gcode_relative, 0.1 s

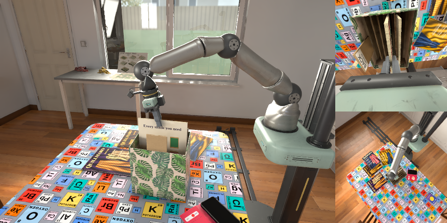R 604 232 307, -27 3 -96, -6 -100 -1, 6. Base. Camera 462 968 691, 13 -90 -40, -99 -15 0

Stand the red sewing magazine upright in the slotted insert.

G91 G1 X0.3 Y0.1 Z-11.0 A-0.3 B0.0 C0.0 S0.3
